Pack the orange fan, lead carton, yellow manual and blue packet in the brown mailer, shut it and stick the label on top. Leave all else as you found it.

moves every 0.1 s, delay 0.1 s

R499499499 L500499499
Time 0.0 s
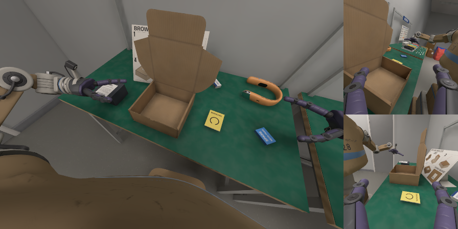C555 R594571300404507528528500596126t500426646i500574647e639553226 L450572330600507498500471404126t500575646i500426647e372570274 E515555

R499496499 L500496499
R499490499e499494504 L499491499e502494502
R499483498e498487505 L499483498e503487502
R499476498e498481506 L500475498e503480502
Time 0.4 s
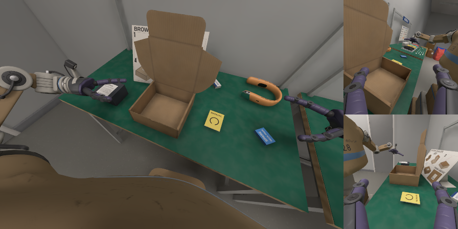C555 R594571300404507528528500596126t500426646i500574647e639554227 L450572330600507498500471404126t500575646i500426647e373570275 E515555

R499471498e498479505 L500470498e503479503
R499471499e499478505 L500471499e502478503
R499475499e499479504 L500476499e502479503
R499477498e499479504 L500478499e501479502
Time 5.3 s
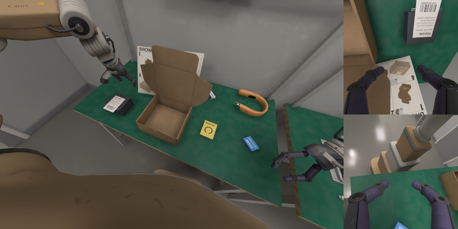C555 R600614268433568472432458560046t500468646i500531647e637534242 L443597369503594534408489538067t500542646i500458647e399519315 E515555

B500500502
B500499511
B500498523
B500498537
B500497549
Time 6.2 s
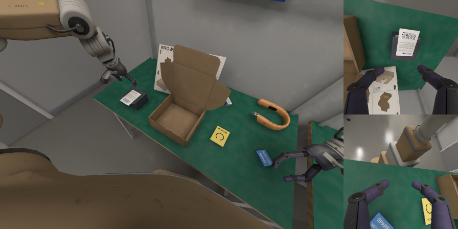C555 R600614268433568472432458560046t500468646i500531647e637534242 L443597369503594534408489538067t500542646i500458647e399519315 E515555

L499499498 B500495580
R499498499501500499500 B501495580
B501495576
B501496570
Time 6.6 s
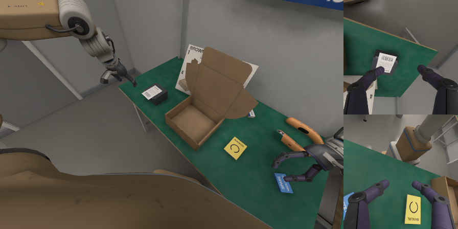C555 R600614268433569472432458560046t500468646i500531647e638533242 L443597369503594534408489538067t500542646i500458647e399519315 E515555

B500496563
R499499498 B500497553
B500497541
B500498528
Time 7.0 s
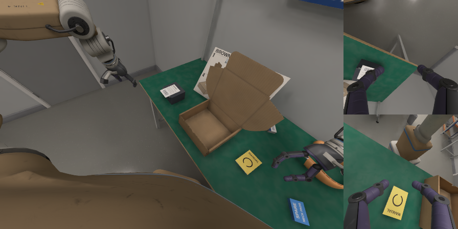C555 R600614268433569472432459560046t500468646i500531647e638533242 L443597369503594534408489538067t500542646i500458647e399519315 E515555

B500499515
hold
hold
B500500500
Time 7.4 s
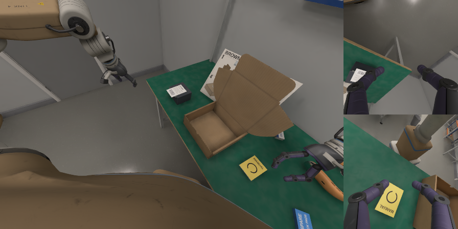C555 R600614268433569472432459560046t500468646i500531647e638533242 L443597369503594534408489538067t500542646i500458647e399519315 E515555

E490498
E468494
E436488
E402483
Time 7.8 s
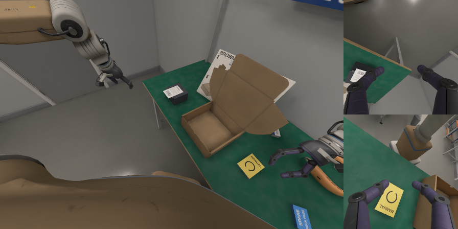C554 R598614274435569468428458556046t500468646i500531647e637534250 L434597365501594534406489532067t500542646i500458647e394519308 E511555

E372477
E352474
E345472
E347473
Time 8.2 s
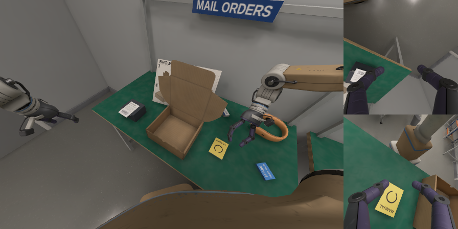C548 R558616321465569437409458505046t500468646i500531647e604535323 L372599303481594529404489473067t500542646i500458647e371521233 E477548

E363475
E388480
E422486
hold
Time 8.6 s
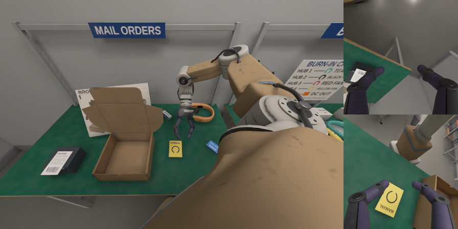C543 R511617336498569428417458463046t500468646i500531647e551537359 L354600234470594517427489432067t500542646i500458647e385522172 E449543

hold
hold
hold
hold
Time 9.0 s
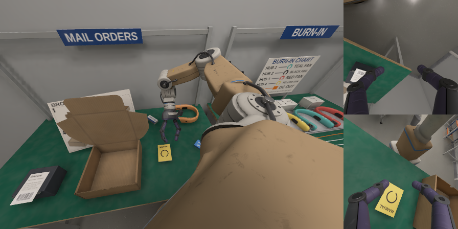C542 R500618336505569428421458455046t500468646i500531647e537537363 L354601219468594514435489425067t500542646i500458647e392523160 E443542

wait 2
R505500509504496502500
R511501520508491504500
R517503534514485506500
R521505542517482507500
